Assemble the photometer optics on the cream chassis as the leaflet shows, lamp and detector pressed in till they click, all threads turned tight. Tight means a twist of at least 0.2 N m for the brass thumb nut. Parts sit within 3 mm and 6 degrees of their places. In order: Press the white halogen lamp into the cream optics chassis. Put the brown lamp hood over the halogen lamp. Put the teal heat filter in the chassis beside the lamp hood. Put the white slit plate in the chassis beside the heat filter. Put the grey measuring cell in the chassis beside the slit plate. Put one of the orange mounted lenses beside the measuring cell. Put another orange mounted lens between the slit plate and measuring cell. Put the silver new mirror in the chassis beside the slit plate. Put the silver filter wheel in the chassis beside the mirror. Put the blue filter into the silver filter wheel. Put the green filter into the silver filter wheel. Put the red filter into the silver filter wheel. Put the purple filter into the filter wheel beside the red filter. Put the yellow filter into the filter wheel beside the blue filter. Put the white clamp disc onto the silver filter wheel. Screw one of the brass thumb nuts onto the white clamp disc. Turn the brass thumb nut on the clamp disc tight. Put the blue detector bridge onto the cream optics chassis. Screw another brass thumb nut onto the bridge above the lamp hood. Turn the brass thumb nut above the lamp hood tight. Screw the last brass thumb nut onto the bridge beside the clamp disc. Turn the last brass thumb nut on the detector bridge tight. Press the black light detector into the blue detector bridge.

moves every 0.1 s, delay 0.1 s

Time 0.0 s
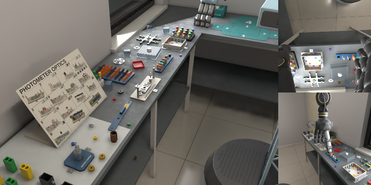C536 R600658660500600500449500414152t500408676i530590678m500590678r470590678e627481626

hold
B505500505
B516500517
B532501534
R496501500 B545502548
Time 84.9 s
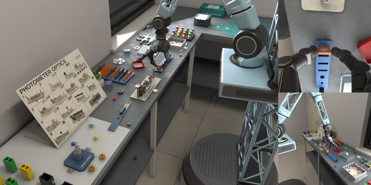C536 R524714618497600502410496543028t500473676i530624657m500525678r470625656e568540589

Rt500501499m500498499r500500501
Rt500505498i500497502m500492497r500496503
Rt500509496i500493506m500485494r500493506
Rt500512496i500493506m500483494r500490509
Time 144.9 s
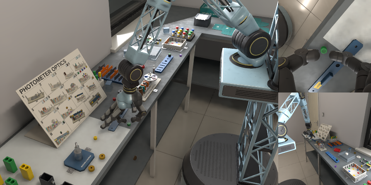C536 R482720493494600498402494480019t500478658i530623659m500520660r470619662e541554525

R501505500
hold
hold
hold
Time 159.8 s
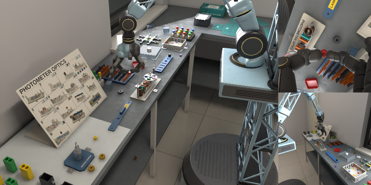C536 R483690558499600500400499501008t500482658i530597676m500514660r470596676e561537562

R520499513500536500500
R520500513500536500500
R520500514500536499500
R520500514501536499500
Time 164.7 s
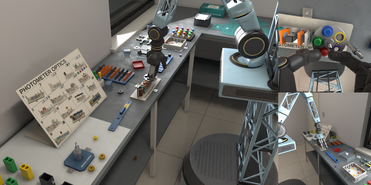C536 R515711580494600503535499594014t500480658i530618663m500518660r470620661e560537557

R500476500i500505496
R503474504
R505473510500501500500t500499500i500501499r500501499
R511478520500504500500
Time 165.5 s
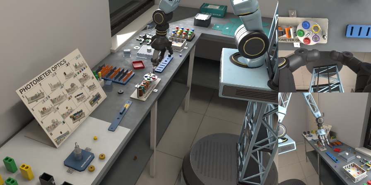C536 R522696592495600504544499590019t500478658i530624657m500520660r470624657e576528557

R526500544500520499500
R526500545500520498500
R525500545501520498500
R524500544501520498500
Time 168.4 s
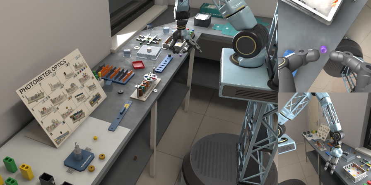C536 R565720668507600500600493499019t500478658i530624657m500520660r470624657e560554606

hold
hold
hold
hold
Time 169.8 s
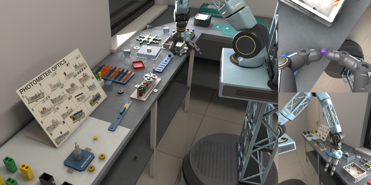C536 R565723668507600500600493499008t500482658i530623658m500514661r470623658e560555607

R500499500t500505498i500492506m500491496r500492506
R500495500i500492506r500492506
R500490500i500492505m500492496r500492505
R500483499i500492505r500492505
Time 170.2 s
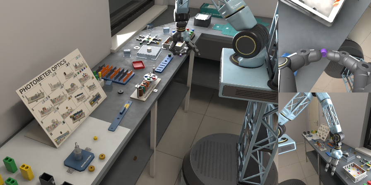C536 R565723668507600500600493499008t500482658i530613666m500513661r470614665e560555607

R500476499t500505497i500492505r500492505
R500467500i500492505r500492505
R500459500i500492505r500492505
R500456499i500492504r500491504
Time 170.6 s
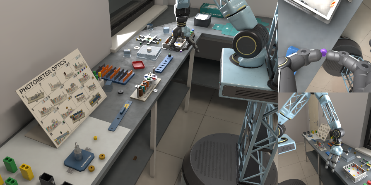C536 R565713668507600501600493499008t500482658i530604672m500513661r470604672e562549601

R498458497
R495464492499499500500
R491470486499497500500i500498501r500499501
R487476478500490499500
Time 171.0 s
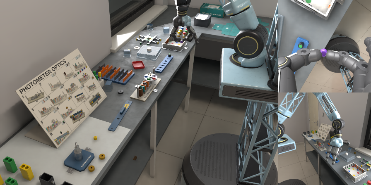C536 R564695667506600501600494500008t500482658i530596676m500513661r470595676e568540589

R482481471500482499500
R480487468500476500500
R481492468500474500500
R481495469499472500500
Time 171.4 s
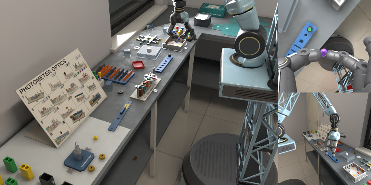C536 R558687657507600502598493518008t500482658i530595676m500513661r470595676e574533578

R481497468499472500500
R481499468499472500500
R481500468500472500500
R481500468500472500500
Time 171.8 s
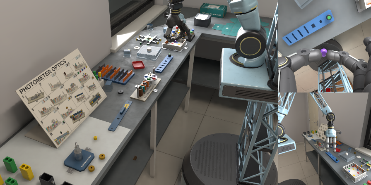C536 R550685644505600504583493555008t500482658i530595676m500513661r470595676e579529571

R481500468499472500500
R481500469499472500500
R481500469499472500500
R481499468500472501500
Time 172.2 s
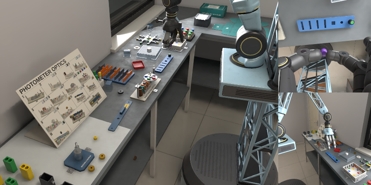C536 R541685629503600506549493587008t500482658i530595676m500513661r470595676e583527566

R482500468500472501500
R481500468499472500500
R481500469499473500500
R481500469499473500500
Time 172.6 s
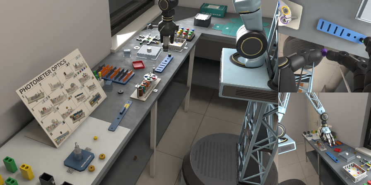C536 R533685615500600507509493599008t500482658i530595676m500513661r470595676e586525563

R482500468499472501500
R481500468500472501500
R481500469500472500500
R482502470499474500500
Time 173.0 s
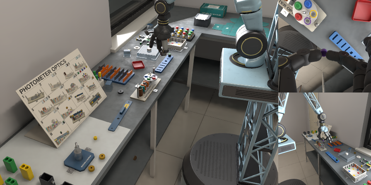C536 R525685602497600506469493595008t500482658i530595676m500513661r470595676e587525560

R484506474499478500500
R487516479499484500500
R490527483500489500500
R493536489500495501500
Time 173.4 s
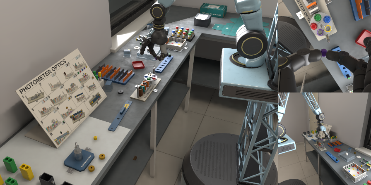C536 R518688591496600505440494580008t500482658i530595676m500513661r470595676e583526560

R497538494
R499533498
R500526500500500500500
R500519500
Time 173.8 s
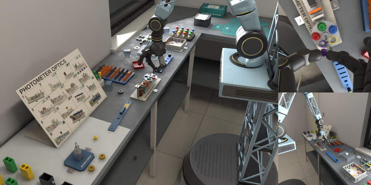C536 R516702588496600505436493577008t500482658i530595676m500513661r470595676e569532563

R500514500
R500508500
hold
hold
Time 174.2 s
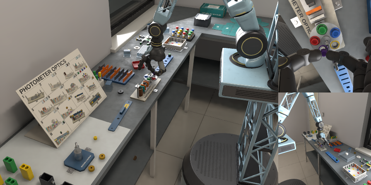C536 R516710587496600505436493577008t500482658i530595676m500513661r470595676e563536564

hold
R500500501498500501500
R500501501496500502500
R501501501495500503500
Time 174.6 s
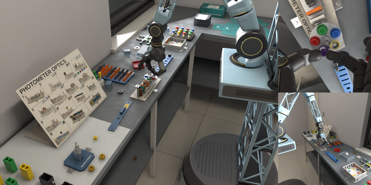C536 R516710587495600503436494577008t500482658i530595676m500513661r470595676e564536566

R500501500494499503500
R500501500495499503500
R500502501495500503500
hold
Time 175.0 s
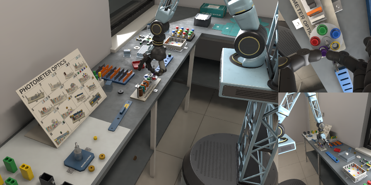C536 R516711588491599496436497577008t500482658i530595676m500513661r470595676e567536575

hold
hold
hold
hold
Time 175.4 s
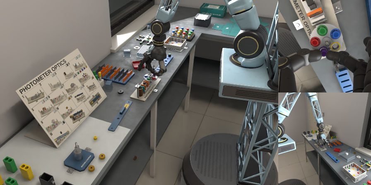C536 R516711587490599494436498577008t500482658i530595676m500513661r470595676e568536579

hold
R500502500
R500504500
R500504500
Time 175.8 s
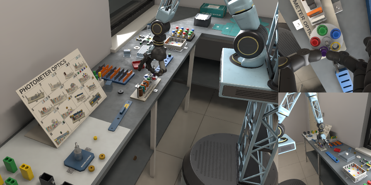C536 R516711588490599494436498577008t500482658i530595676m500513661r470595676e568536579

R500503500
R500502500
hold
hold
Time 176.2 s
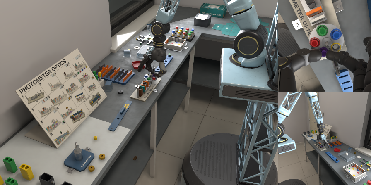C536 R516713588490599494436498577008t500482658i530595676m500513661r470595676e567537580

hold
Rt500503498m500496498
Rt500501500m500499500
Rt500499500m500501500
hold
Rt500498500m500502500
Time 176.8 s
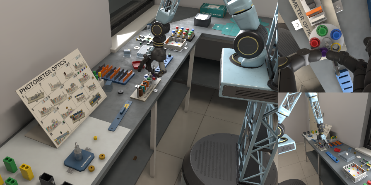C536 R516712588489599494436498577008t500482658i530595676m500513661r470595676e567537580

Rt500497500i500512494m500504500r500512494
Rt500499500i500517491r500519490
Ri500520487r500519489
Ri500515490m500501499r500513491
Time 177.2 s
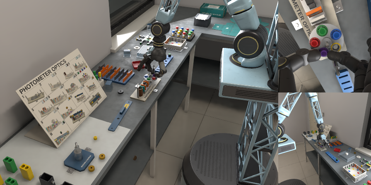C536 R516712588489599494436498577013t500479658i530605672m500516661r470605672e567537580

Ri500513490
R500497500t500501500r500505496
R500492500i500504496r500505496
R500486499t500498499i500504497m500503500r500505496
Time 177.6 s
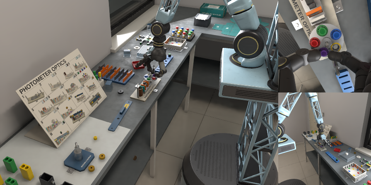C536 R516712588490599494436498577014t500480658i530622660m500517660r470617664e567537580

R498480496i500504496r500505495e516489493
R495476491t500498500i500503497r500504496e517488489
R491475485r500504496e514489482
R485478476500502499500r500503497e508491475
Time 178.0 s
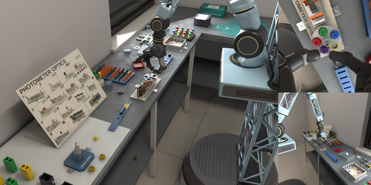C536 R515704586489599494436498577018t500479658i530624657m500520660r470620661e573533576

R479482467500503499500e501494471
R475487459500505499500e496497473
R472491453501507499500r500503497e491501479
R470495451501508499500r500503497e487504486
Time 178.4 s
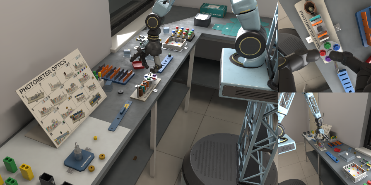C536 R507697573490599495440498580018t500478658i530624657m500520660r470619662e574530565

R470499451501508499500r500503497e483507490
R471500452501508500500r500503497e481508489
R471500453501508500500e480509481
R471499452501508500500r500505496e480509474
